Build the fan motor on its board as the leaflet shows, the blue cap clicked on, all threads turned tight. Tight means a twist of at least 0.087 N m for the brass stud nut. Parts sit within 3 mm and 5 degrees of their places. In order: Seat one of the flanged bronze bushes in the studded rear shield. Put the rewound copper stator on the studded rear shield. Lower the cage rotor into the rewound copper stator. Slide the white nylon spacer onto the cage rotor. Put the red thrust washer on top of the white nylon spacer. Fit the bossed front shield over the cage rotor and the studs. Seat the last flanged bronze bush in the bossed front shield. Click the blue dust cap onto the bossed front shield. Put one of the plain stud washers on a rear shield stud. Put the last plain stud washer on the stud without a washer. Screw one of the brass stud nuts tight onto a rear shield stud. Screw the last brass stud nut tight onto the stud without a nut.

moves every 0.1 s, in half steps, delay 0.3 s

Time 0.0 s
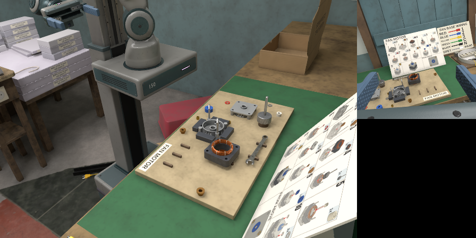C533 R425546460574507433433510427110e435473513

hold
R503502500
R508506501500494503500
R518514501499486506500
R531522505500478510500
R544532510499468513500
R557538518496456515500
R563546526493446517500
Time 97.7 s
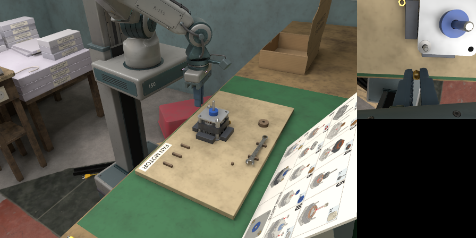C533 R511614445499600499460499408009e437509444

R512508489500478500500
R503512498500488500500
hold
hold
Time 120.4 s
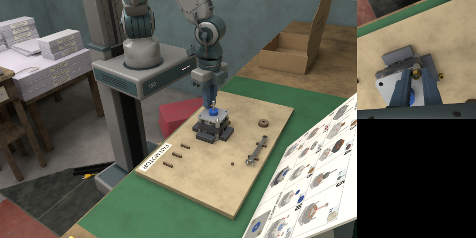C533 R519613438500600499568501573015e470486467

R498500501500386500500
R498500501498386501500
R500500500498386501500e465526469
R500500500501384502500
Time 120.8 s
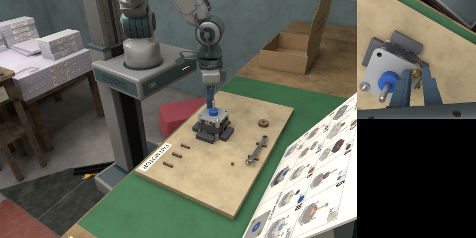C533 R519613438500600500491500600015e463489461

R497500500501384502500
R498500501500386500500
R501500502500386500500e464536467
R500500500500384500500
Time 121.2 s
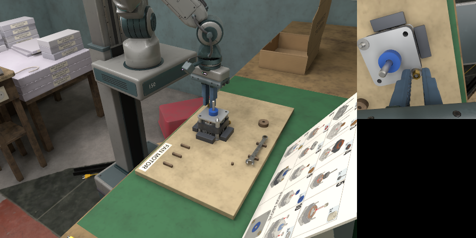C533 R519613439500600499427500568015e455495455

R499502498500384500500
R498502501498386501500e469542471
R500500500498386501500
R499500498501386502500
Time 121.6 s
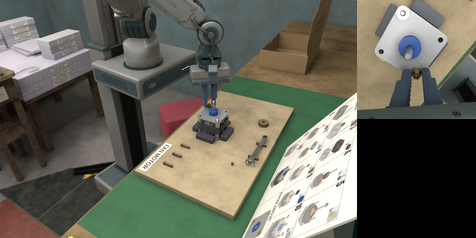C533 R518613438500600500402500480015e448502448

R499500498501384502500
R500500500500392500500e478542476
R500500500500432500500
R500500500500474500500
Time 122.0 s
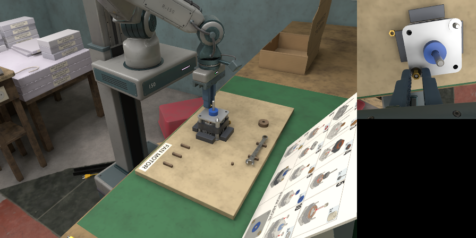C533 R518613439499600500448499414015e442510442

hold
hold
R500500500500500500485
hold
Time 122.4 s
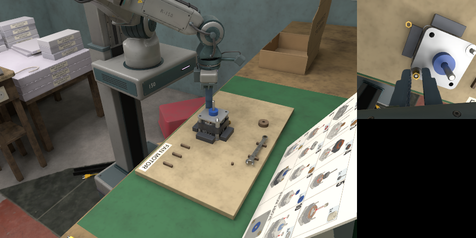C533 R518613439499600500488500401015e439516439

R500500500
hold
R500500500500508500500
R500500500500548500500
R500500500500590500500
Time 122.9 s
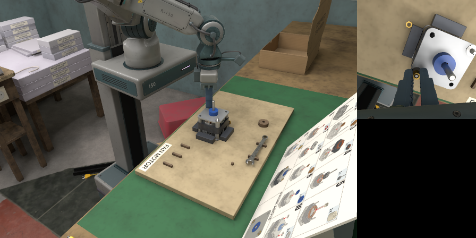C533 R518613439499600500488500401009e439516439

R500500500500610500500e521462522
R500500500500614500500
R500500500500614500500
R500500500500616500500e530460528
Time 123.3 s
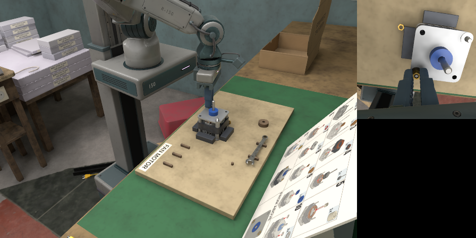C533 R518613439500600500456500410009e441512441

R500500500498616501500
R500500500498616501500e534464530
R500500500500614500500
R500500500500614500500
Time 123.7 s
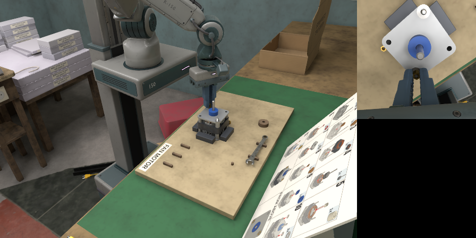C533 R518613439500600500404500472009e446504446

R500500500500614500500
R500500500500616500500e537470530
R500500500500616500500
R500500500500614500500
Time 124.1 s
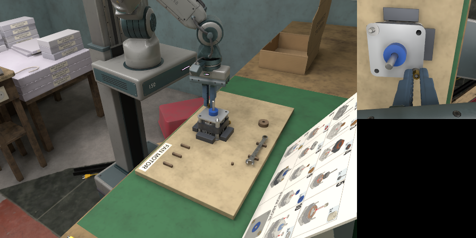C533 R519613439500600500415500552009e453496453

R500500500498614501500e537478530
R500500500498616501500
R500500500500616500500
R500500500500614500500
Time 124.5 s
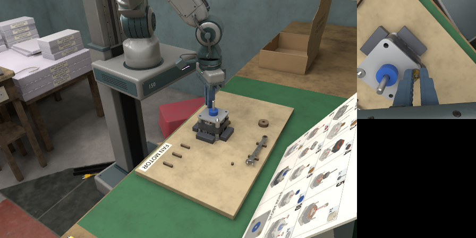C533 R519613438500600500482500598009e461490459

R500500500499614498500
R500500500499614498500e526490523
R500500500500614500500
R500500500500616500500
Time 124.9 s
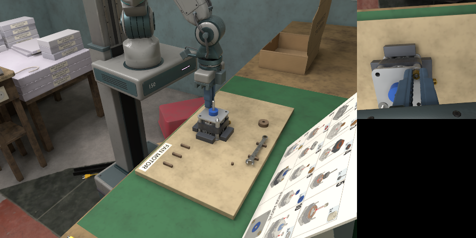C533 R519613438500600500561501579009e469487465

R498500501500616500500
R498500501499614498500
R498500501499614498500
R498500501500614500500e523496518
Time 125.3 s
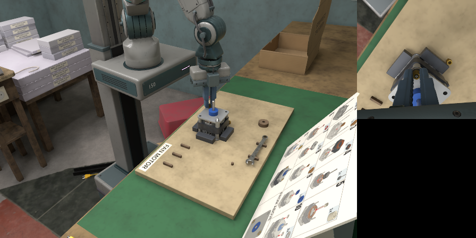C533 R519613438500600499600500508009e475484471

R498500501500614500500
R498500501500614500500
R498500501500616500500
R500500500499616498500
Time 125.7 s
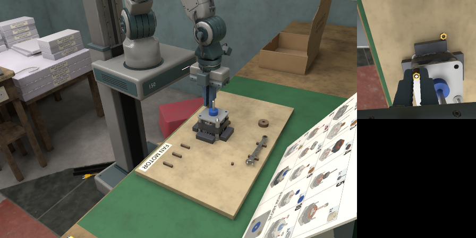C533 R519613438500600499573500432009e481483475

R501500502499614498500e522500516
R501500502499606498500
R500500500500570500500
R500500500500528500500
